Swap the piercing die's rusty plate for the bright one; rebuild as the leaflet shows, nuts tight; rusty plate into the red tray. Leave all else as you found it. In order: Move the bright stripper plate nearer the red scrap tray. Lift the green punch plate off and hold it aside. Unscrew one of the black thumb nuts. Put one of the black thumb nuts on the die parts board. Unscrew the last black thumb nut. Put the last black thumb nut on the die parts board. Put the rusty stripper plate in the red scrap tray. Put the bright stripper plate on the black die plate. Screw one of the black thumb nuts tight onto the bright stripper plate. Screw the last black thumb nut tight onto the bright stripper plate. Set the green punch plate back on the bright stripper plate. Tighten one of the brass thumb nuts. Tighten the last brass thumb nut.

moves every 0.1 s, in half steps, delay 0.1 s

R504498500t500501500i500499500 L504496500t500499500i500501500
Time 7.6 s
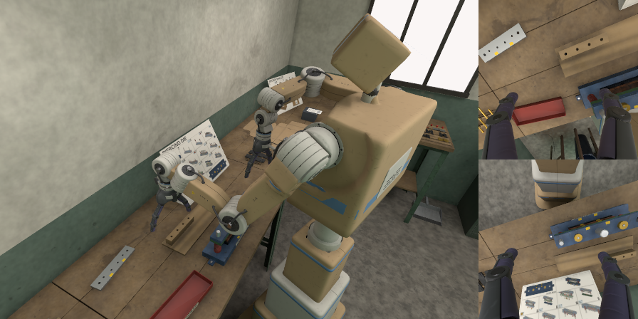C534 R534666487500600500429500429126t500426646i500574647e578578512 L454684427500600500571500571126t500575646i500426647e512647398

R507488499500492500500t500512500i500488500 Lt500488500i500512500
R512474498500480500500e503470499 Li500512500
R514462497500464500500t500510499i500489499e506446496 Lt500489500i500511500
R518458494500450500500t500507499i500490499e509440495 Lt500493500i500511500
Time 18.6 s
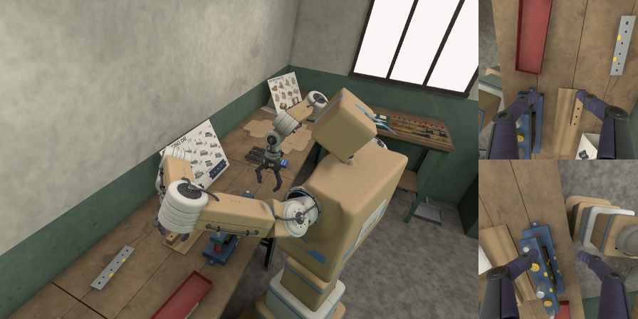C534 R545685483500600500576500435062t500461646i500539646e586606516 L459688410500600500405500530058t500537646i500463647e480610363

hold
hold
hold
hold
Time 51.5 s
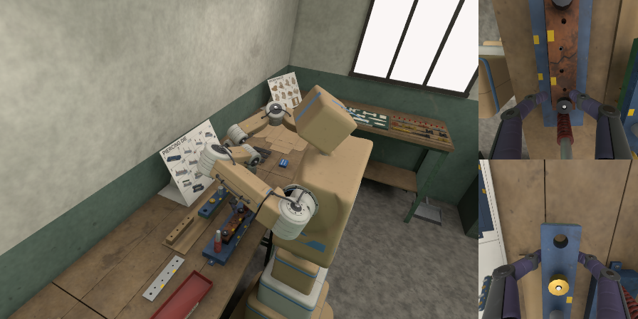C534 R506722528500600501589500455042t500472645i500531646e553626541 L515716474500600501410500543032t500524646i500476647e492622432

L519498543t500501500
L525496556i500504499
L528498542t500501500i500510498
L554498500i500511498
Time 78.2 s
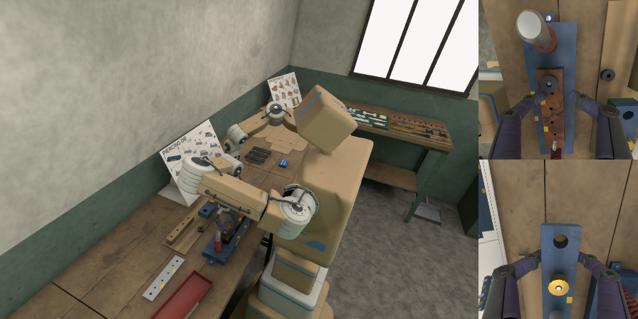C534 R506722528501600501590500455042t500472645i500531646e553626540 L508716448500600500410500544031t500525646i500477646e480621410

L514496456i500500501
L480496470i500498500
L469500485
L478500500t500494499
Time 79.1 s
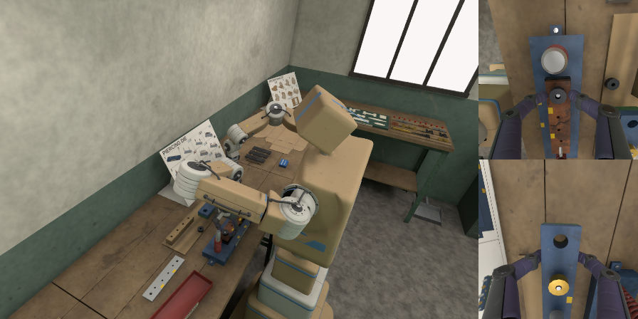C534 R506722528501600501590500455042t500472645i500531646e553626541 L503716444500600500410500544032t500524646i500476646e479621404

hold
Lt500496500
Lt500496500i500504500
Lt500496500i500504500
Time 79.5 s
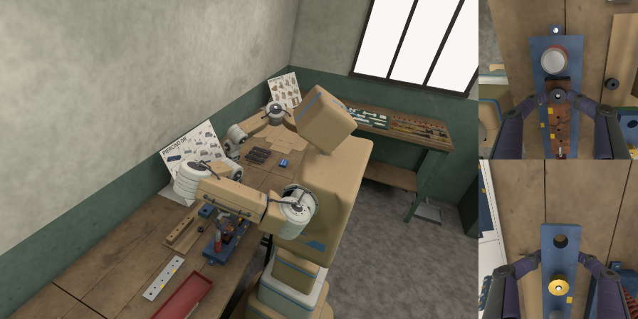C534 R506722528501600501590500455042t500472645i500531646e553626541 L503716444500600500410500544024t500520646i500479647e479621404

Lt500495498i500508497
Lt500483493i500525489
Lt500473486i500539478
L503496499500476500500t500471484i500541475
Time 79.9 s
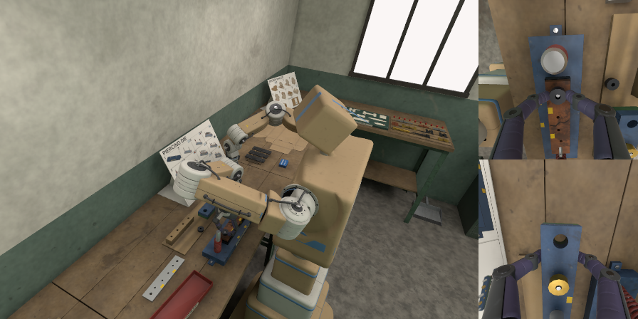C534 R506722528501600501590500455042t500472645i500531646e553626541 L503716444500600500410500544020t500518645i500481646e479621404

L503496499500434500500t500470484i500542475e499500497
L503498499500404500500
L503498499500394500500
L503494499500410500500
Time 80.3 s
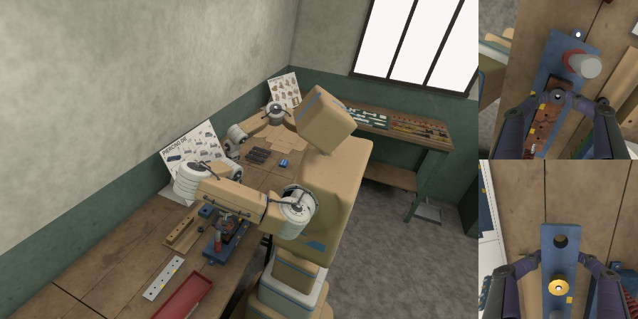C534 R506722528501600501590500455042t500472645i500531646e553626541 L503716444500600500401500484019t500517645i500482645e478622404

L503492499500438500500
L504486500500472500500
L503480499499496502500e506482502
L502476501499514502500
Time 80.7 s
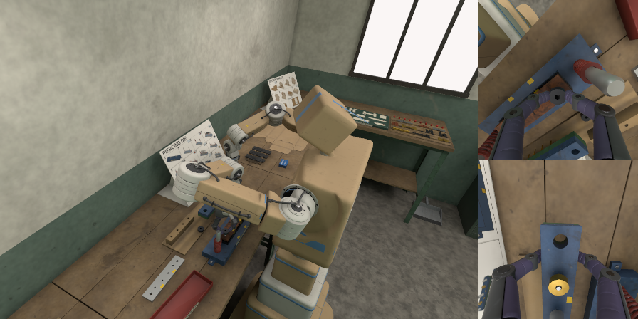C534 R506722528501600501590500455042t500472645i500531646e553626541 L503713444499600500409499459019t500517645i500482645e479621403

L503474499500526500500
L500472500500524500500
L493470501500516500500
L479476504500512500500
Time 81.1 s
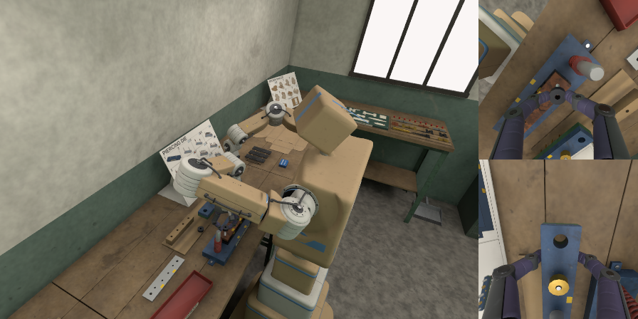C534 R506722528501600501590500455042t500472645i500531646e553626541 L502708444500600500404500473019t500517645i500482645e479616402

L461486506500518500500
L451500508500526500500
L447512508500532500500
L449518509500536500500
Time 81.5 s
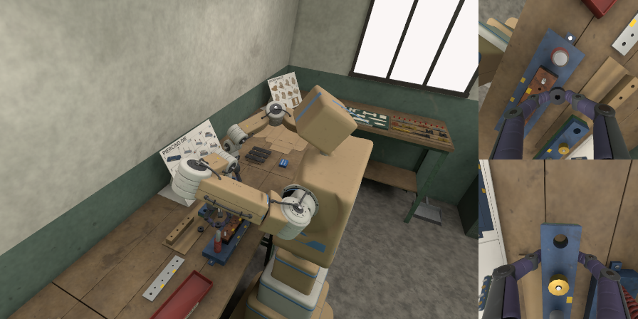C534 R506722528501600501590500455042t500472645i500531646e553626541 L492708446501600500401501490019t500517645i500482645e479617399

L452520506499536502500
L454522507501538503500
L456524508501538503500
L456528508501536503500e499512513
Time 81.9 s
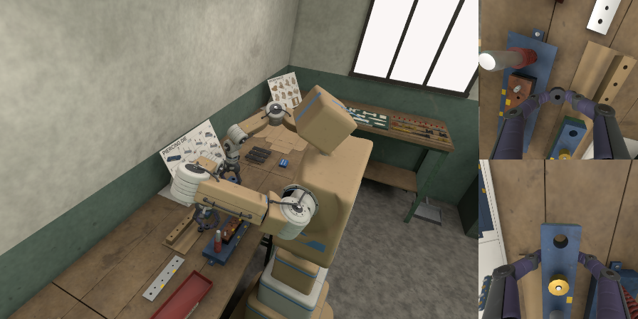C534 R506722528501600501590500455042t500472645i500531646e553626541 L480715448500600500402500520019t500517645i500482645e478620399

L456534508502536501500
L460542507500534500500
L468548504499528502500
L479548504501518503500
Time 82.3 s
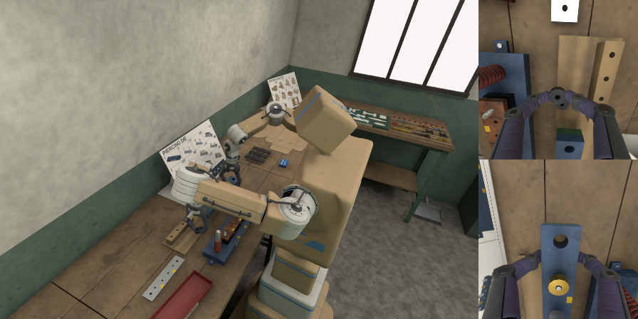C534 R506722528501600501590500455042t500472645i500531646e553626541 L472725449501600499409501542019t500517645i500482645e478625403

L491542501501508503500
L501526498
hold
L504500502502500501500
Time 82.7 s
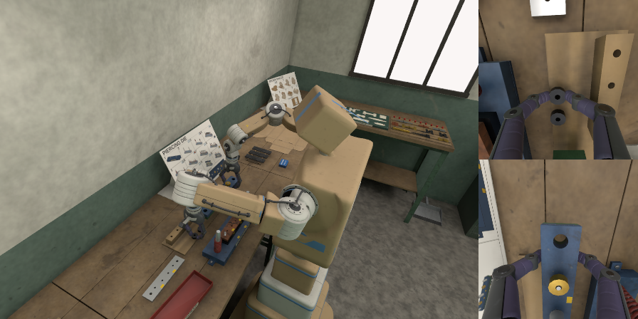C534 R506722528501600501590500455042t500472645i500531646e553626541 L471730449500600500410500544019t500517645i500482645e477630404

hold
L503496499
Lt500485493i500523490
Lt500500499i500501500
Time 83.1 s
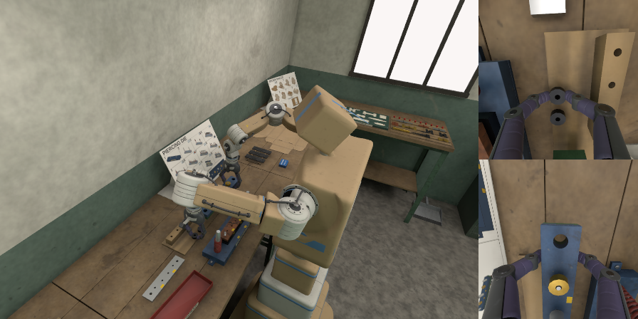C534 R506722528501600501590500455042t500472645i500531646e553626541 L471730449500600500410500544020t500518645i500481646e477630404

L503498499t500502500i500498500
Lt500503500i500496500
Lt500510500i500490500
Lt500520500i500481500
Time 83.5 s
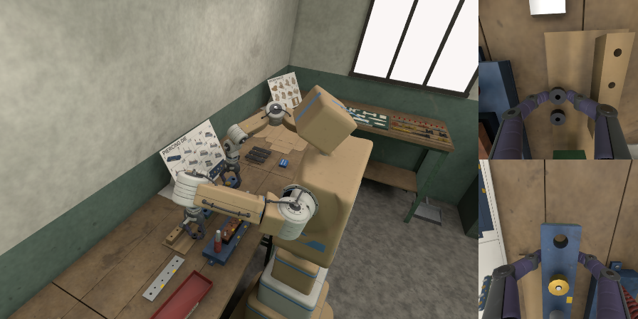C534 R506722528501600501590500455042t500472645i500531646e553626541 L471730449500600500410500544029t500522645i500477646e477630404

Lt500522500i500486500
Lt500518500i500492500
Lt500504501
Lt500497501
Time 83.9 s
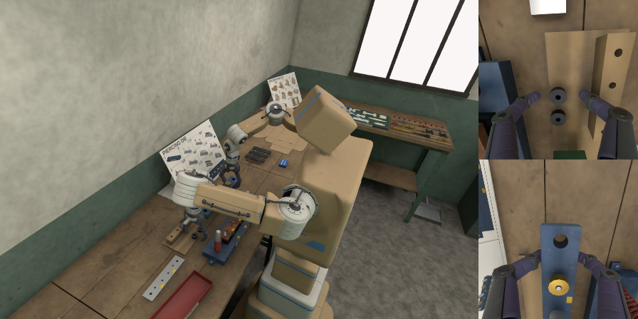C534 R506722528501600501590500455042t500472645i500531646e553626541 L471730449500600500410500544063t500542645i500463646e477630404

L502486501
L506468500t500496500
L520452504
L540442512
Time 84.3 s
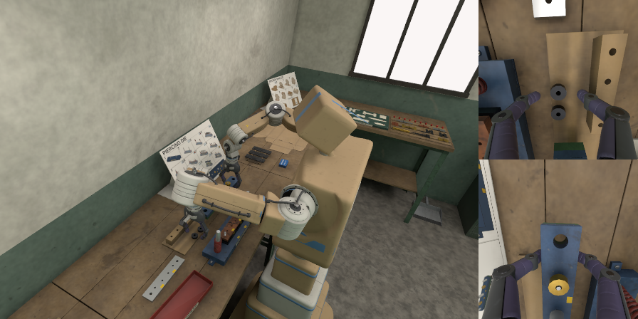C534 R506722528501600501590500455042t500472645i500531646e553626541 L473723450500600500410499544058t500538646i500463646e477626403

L561438521
L578438526e516460528
L589448530e519466538
L594462534e522476548
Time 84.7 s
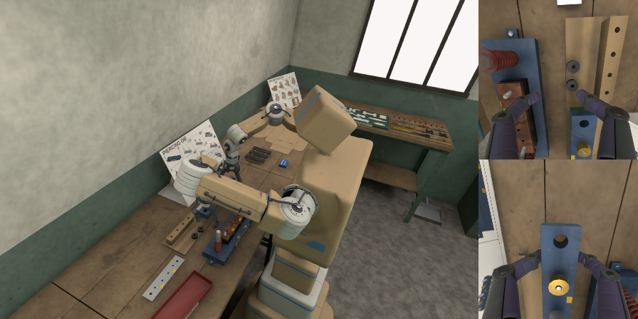C534 R506722528501600501590500455042t500472645i500531646e553626541 L488712455499600501410499544058t500538646i500463646e480618407

L596480531
L599500523
L583518513
L560532505
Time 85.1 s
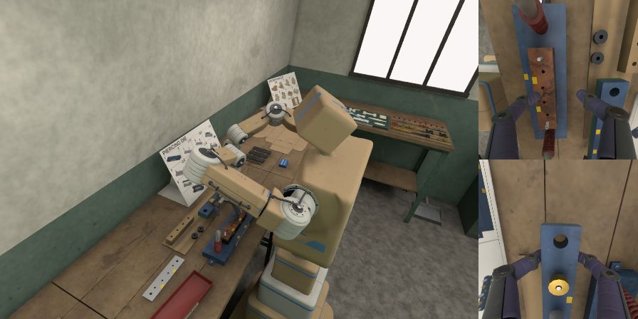C534 R506722528501600501590500455042t500472645i500531646e553626541 L508713461499600500410499544058t500538646i500463646e485618419

L536538502
L515538500
L505530498
L501512498
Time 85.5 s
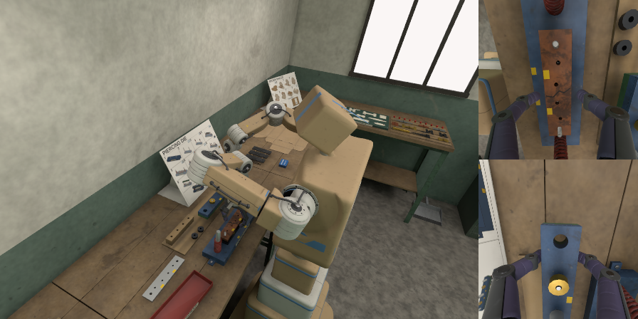C534 R506722528501600501590500455042t500472645i500531646e553626541 L511720461500600500410500544058t500538646i500463646e485624423

hold
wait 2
Lt500495500i500505500
hold
Lt500495500
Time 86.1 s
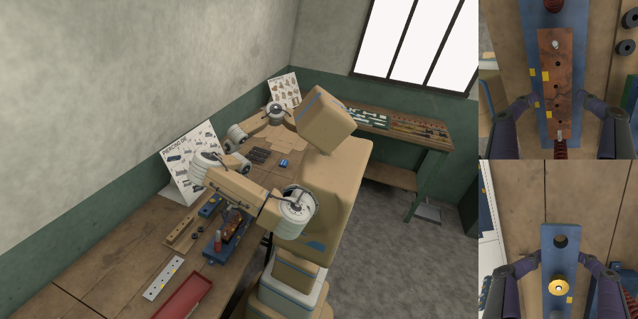C534 R506722528501600501589500455042t500472645i500531646e553626541 L511721461500600500410500544052t500534646i500466646e485624423

Lt500495500i500504500
Lt500495500i500504500
Lt500495500i500504500
Lt500495500i500504500
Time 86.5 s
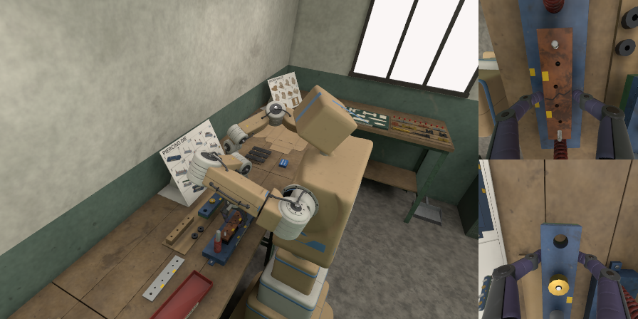C534 R506722528501600501590500455042t500472645i500531646e553626541 L511721461500600500410500544043t500529646i500470646e485624423

Lt500493498i500510498
Lt500477491i500533487
Lt500463482i500551471
L503492499t500459478i500555464
L503480499t500459477i500555463
L503470499
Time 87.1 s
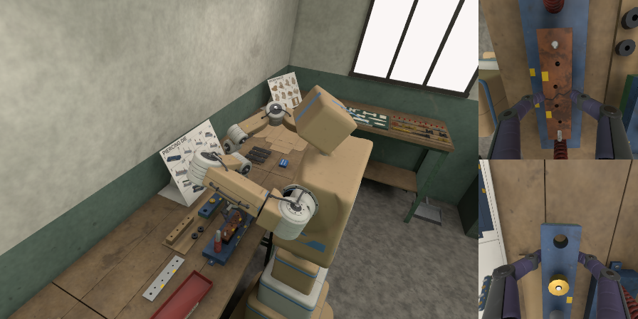C534 R506722528501600501590500455042t500472645i500531646e553626541 L511720461500600500410500544037t500526645i500473646e485624422

L503466499
L503462499t500460478
L503462499
L498464499
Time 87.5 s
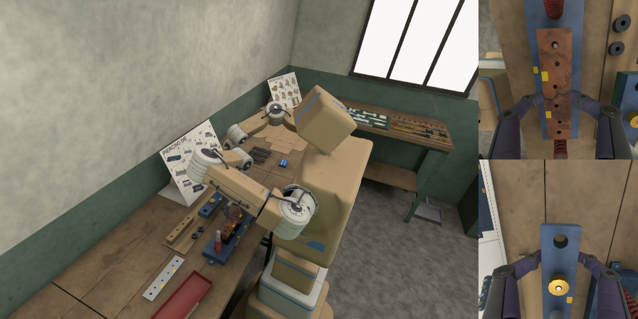C534 R506722528501600501590500455042t500472645i500531646e553626541 L511713461500600500410500544037t500525645i500472646e485619421

L489466500
L470470500
L445474501e494484474
L426480491500502500500e490488466
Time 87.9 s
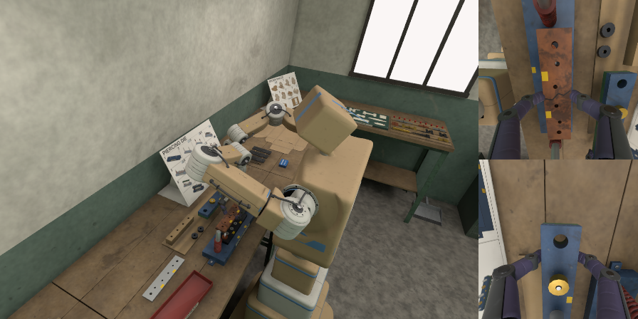C534 R506722528501600501590500455042t500472645i500531646e553626541 L504708461500600500410500544037t500525645i500472646e485615417

L417484477e483492452
L417488455500504500500e481494440
L423494436
L430498422501504503500
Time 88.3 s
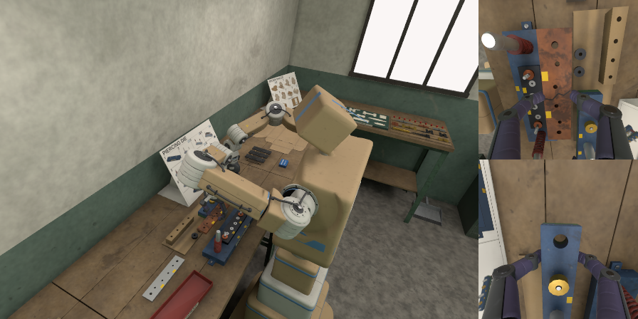C534 R506722528501600501590500455042t500472645i500531646e553626541 L486707452501600500411501546037t500525645i500472646e481614403

L438500414
L445504408499504502500
L453506405
L462510402500504500500e503510415
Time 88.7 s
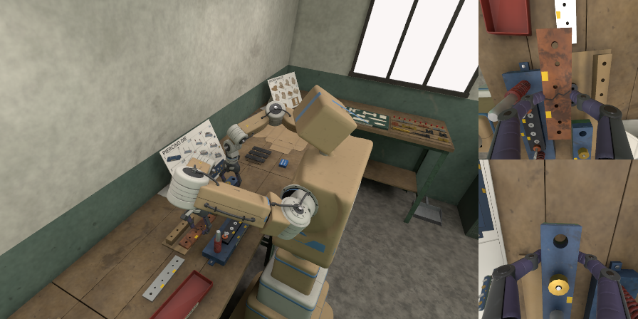C534 R506722528501600501590500455042t500472645i500531646e553626541 L473709430500600501413500549037t500525645i500472646e478616384

L472512400500504500500e508512417
L483516400497504501500e512518418
L490518397497504501500e518524414
L500520399e524526415
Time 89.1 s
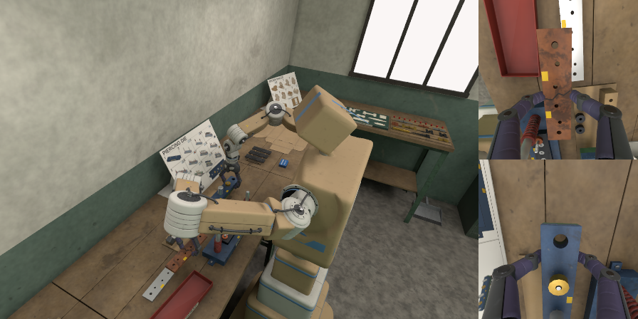C534 R506722528501600501590500455042t500472645i500531646e553626541 L469714411500600500414500551037t500525645i500472646e481620364

L509522398500504500500e532528416
L516522403e539532416
L516520409e541538426
L515516422497502501500e538540438
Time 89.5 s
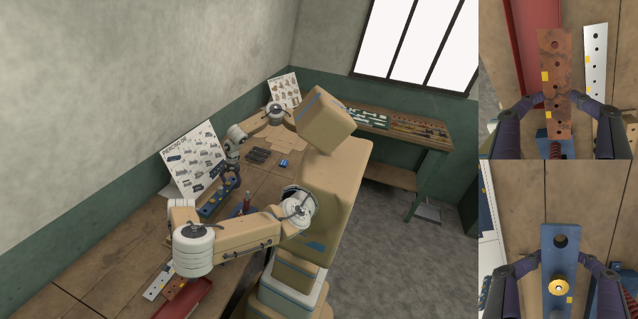C534 R506722528501600501589500455042t500472645i500531646e553626541 L471720390500600501415500553037t500525645i500472646e490628345

L512510440e532532455
L510504461e521518476
L504498484e506506492
Re498502495 L503494499e497498503
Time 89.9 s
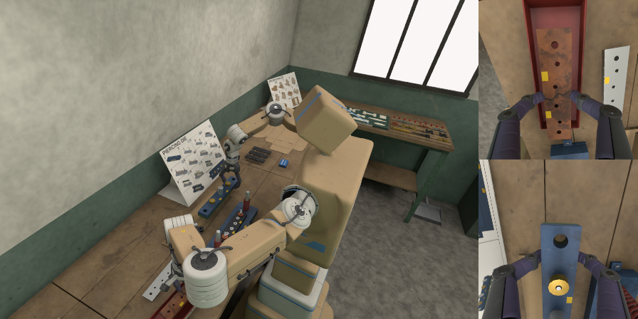C534 R506722528501600501589500455042t500472645i500531646e553626541 L472722381500600500416500554037t500525645i500472646e496633337

hold
hold
hold
hold
L495496487
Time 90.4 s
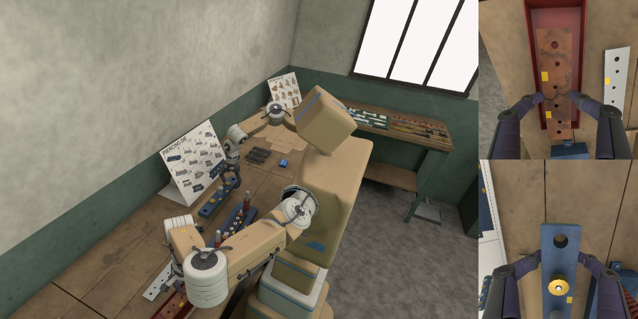C534 R506722528501600501590500455042t500472645i500531646e553626541 L472722381500600500415500553037t500525645i500472646e496633337

L486500477
L489512480
L497522492
L501524498e491514507
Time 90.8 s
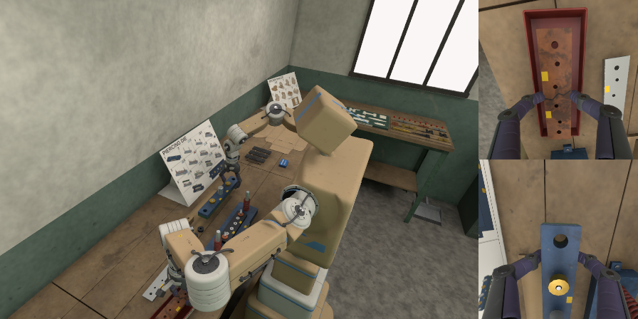C534 R506722528501600501589500455042t500472645i500531646e553626541 L470725377500600500415500553037t500525645i500472646e496634337

L502522501e491516505
L504510500
hold
L504496500
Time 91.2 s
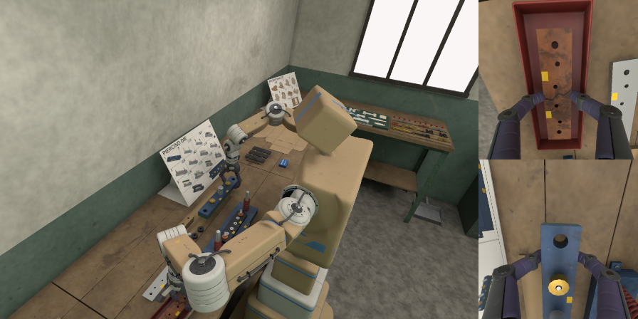C534 R506722528501600501590500455042t500472645i500531646e553626541 L470730377500600500415500553037t500526645i500473646e496636337

hold
L504500500t500468486i500546476
Lt500489497i500518495
Lt500501500i500499500
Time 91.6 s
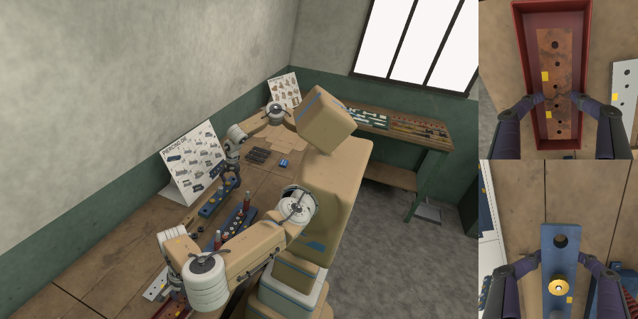C534 R506722528501600501590500455042t500472645i500531646e553626541 L469730377500600500416501554038t500526645i500472646e495636337

Lt500503500i500497500
Lt500503500i500496500
hold
Li500495500
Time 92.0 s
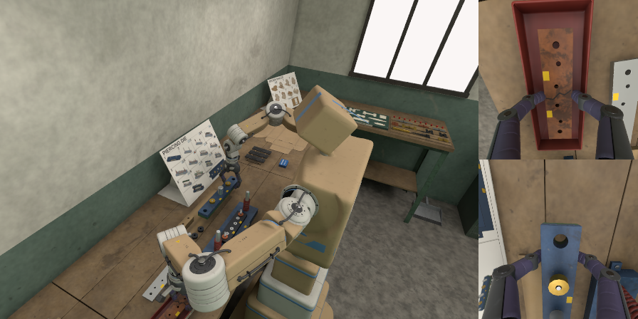C534 R506722528501600501590500455042t500472645i500531646e553626541 L470730377500600500416501553040t500528646i500473646e496636337

Lt500503500i500494500
Li500494500
Lt500504499i500493500
Li500492500
Lt500504500i500491501
Lt500505501i500490501
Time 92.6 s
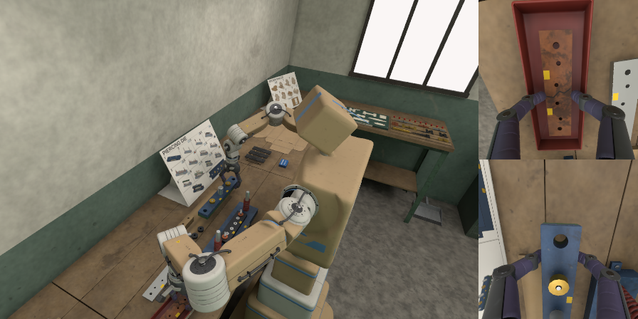C534 R506722528501600501590500455042t500472645i500531646e553626541 L470730377500600500415500553039t500528644i500472645e496636337

Li500489501
L503494499t500506501i500488501
L502478501
L500460504t500506502i500488502
L487454521500498500500i500495501
L469454539500494500500t500500501i500504500
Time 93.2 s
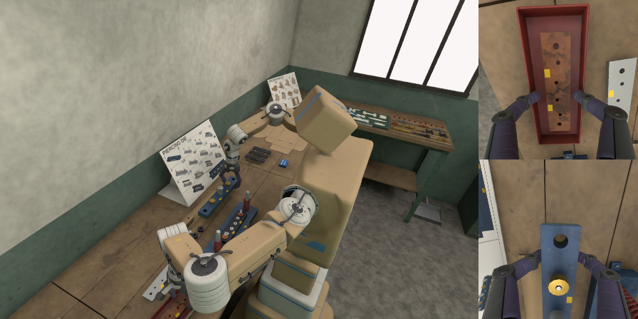C534 R506722528501600501589500455042t500472645i500531646e553626541 L468724379500600500415500553057t500534646i500461647e496635337

L453464561500492500500i500507500
L443474576500490500500
L443480580500488500500
L450484575500490500500
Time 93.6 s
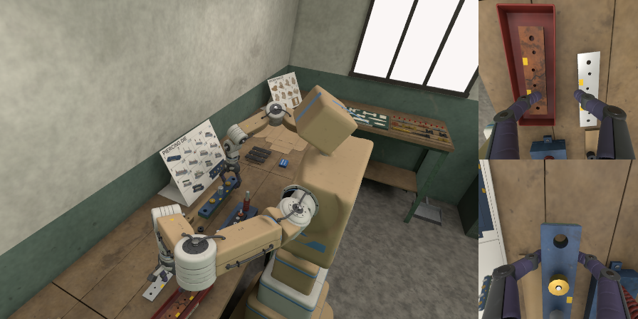C534 R506722528501600501590500455042t500472645i500531646e553626541 L458718391500600500412500548050t500533646i500467647e485630352

L461486559501494503500e469486570
L474490541501496503500e481488553
L488492523
hold
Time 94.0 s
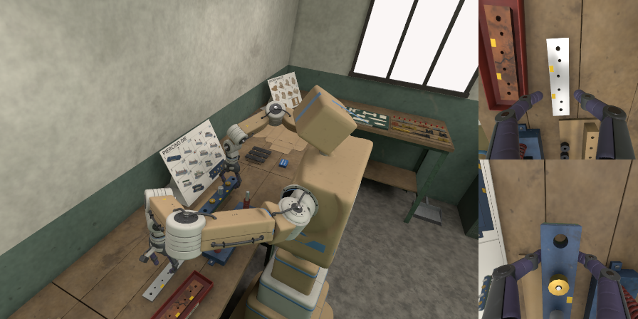C534 R506722528501600501590500455042t500472645i500531646e553626541 L450717403500600500410500544050t500533646i500467647e480627363

L502496501
hold
L504500500t500504500i500496500
L505518498
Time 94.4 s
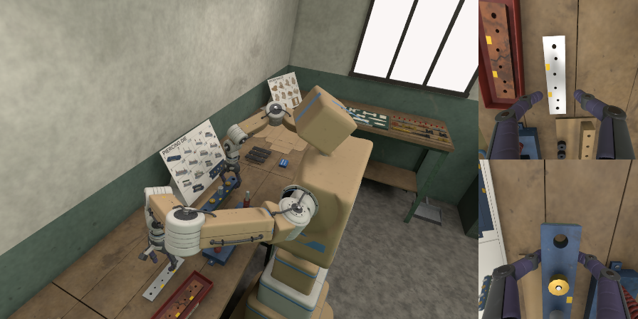C534 R506722528501600501590500455042t500472645i500531646e553626541 L450717403500600500410500544051t500534646i500467647e480628363

L504538495i500496500
L505550493
L504554495
L503548497
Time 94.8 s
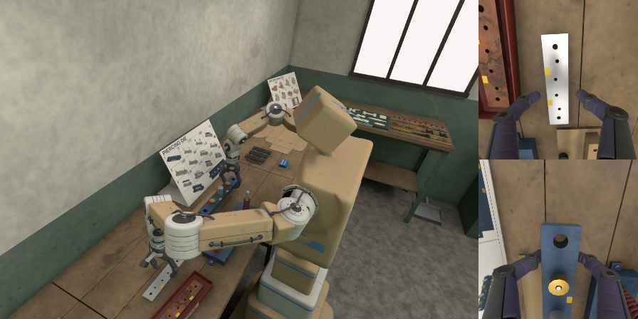C534 R506722528501600501590500455042t500472645i500531646e553626541 L450727402500600500410500543057t500537646i500463647e479633363

L504538500
L504520500
hold
hold
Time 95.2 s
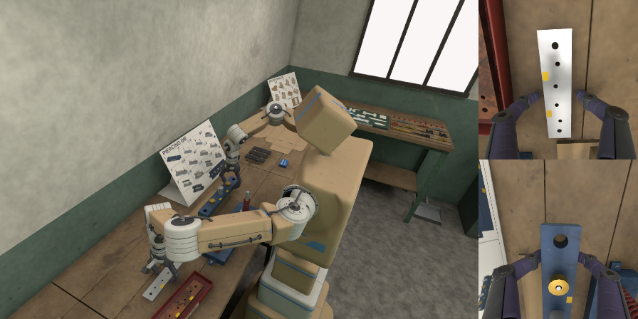C534 R506722528501600501589500455042t500472645i500531646e553626541 L450732402500600500410500543057t500537646i500463646e479635364

Lt500495500i500505501
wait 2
Lt500495500
Lt500495500
Lt500495500
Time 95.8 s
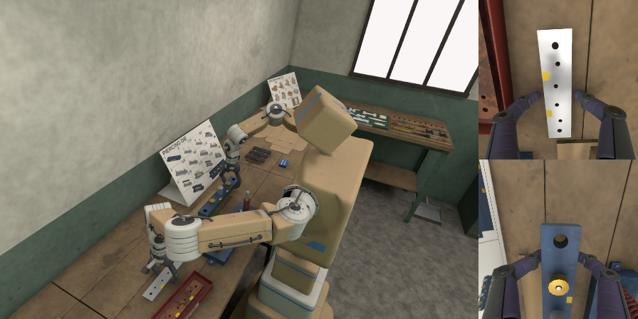C534 R506722528501600501589500455042t500472645i500531646e553626541 L450732402500600500410500544051t500531646i500463646e479635364

Lt500495500i500501500
Lt500495500
Lt500495500i500501500
Lt500495500i500500501
Lt500494500
hold
Lt500494499
Lt500498499i500502500
Lt500482494i500526495
Lt500467485i500548481
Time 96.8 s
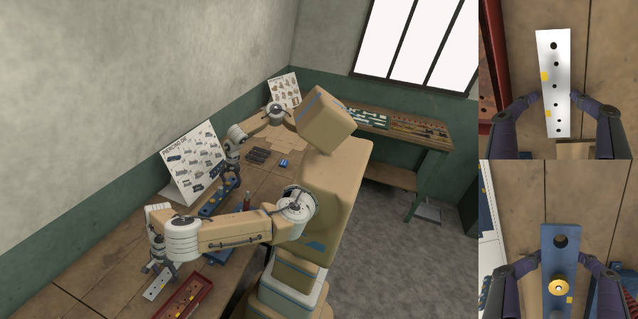C534 R506722528501600501590500455042t500472645i500531646e553626541 L450732402500600501410500544048t500527646i500462646e479635364

L505502498t500458476i500558468
L505490498t500462477i500554469
L505474498t500460477i500555468
L504460502
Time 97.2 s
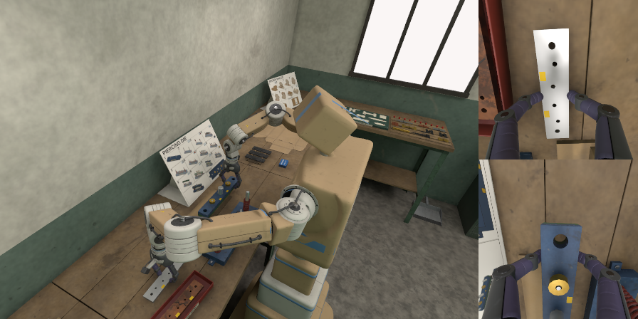C534 R506722528501600501590500455042t500472645i500531646e553626541 L450732401500600500410500543037t500522644i500468645e479635363

L503456503
L504466502
hold
hold
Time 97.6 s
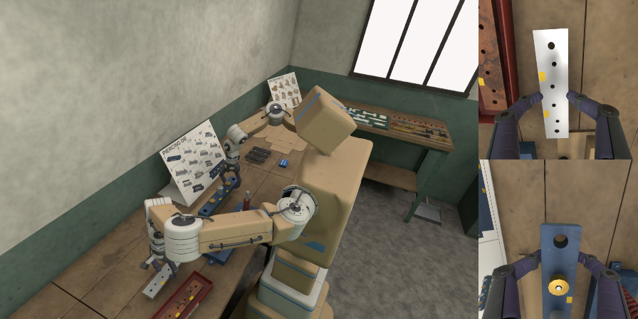C534 R506722528501600501590500455042t500472645i500531646e553626541 L450725402500600501410499544037t500521645i500468645e480632362

L502492501i500556467
L503490503
L513482516
L524474531
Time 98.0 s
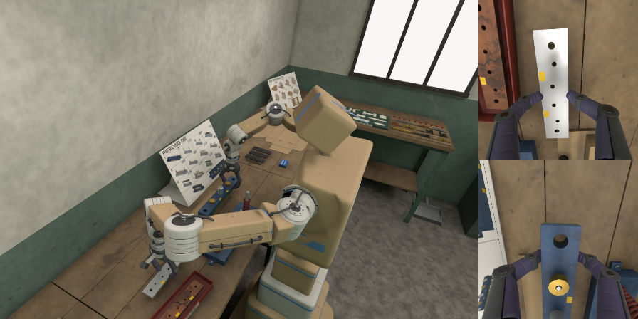C534 R506722528501600501590500455042t500472645i500531646e553626541 L450725402500600500410500543037t500521645i500468645e480632363

L535462551
L544458566498500499500e489476543
L552458578e488466560
L556462584e490464567
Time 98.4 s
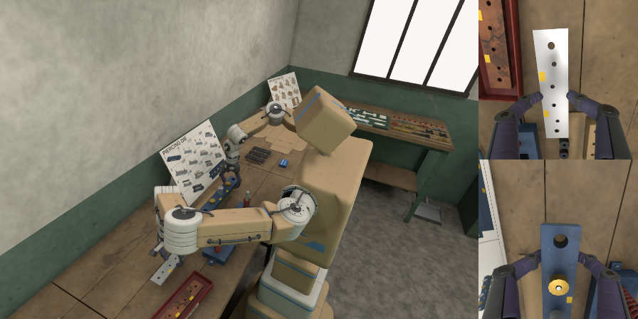C534 R506722528501600501590500455042t500472645i500531646e553626541 L459717416500600500410500543037t500521645i500468645e478627371

L556464584e492476568
L558466586e497470576
L560470585e503464583
L560468585e506472585
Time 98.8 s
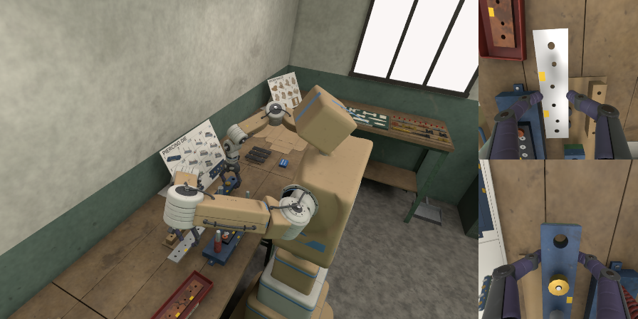C534 R506722528501600501590500455042t500472645i500531646e553626541 L469712432500600500410500543037t500521645i500468645e477620386

L559470583e509482579
L564472582e512488581
L568476576e518486579
L578480569e526476578
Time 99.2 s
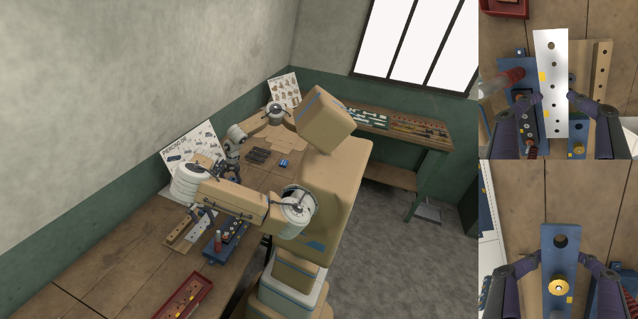C534 R506722528501600501590500455042t500472645i500531646e553626541 L484707452500600499410500543037t500521645i500468645e480616403

L587490551502502501500e527482567
L594500534e522496557
L587506519e519506549
L577510508e515508538
